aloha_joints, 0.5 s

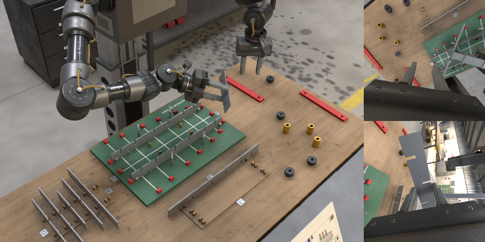R joints 65 43 -96 125 6 -38 -21, 530 -54 238, 65 69 -33, 23 23 95, 39. L joints 112 1 -110 77 -76 26 -59, 567 41 305, 0 0 -100, -70 -72 0, 40. Torso joints 838. Base. Camera 1210 -937 1124, -52 52 -68, 71 71 1
[1.963, 0.015, -1.920, 1.336, -1.330, 0.460, -1.033, 0.36, 1.133, 0.757, -1.675, 2.189, 0.107, -0.671, -0.367, 0.36, 0.838, 0.000, 0.000, 0.000]

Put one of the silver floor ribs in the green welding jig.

[1.964, 0.014, -1.920, 1.336, -1.331, 0.460, -1.032, 0.36, 0.871, 0.632, -1.601, 2.035, 0.539, -0.422, -0.780, 0.00, 0.838, 0.000, 0.000, -0.001]
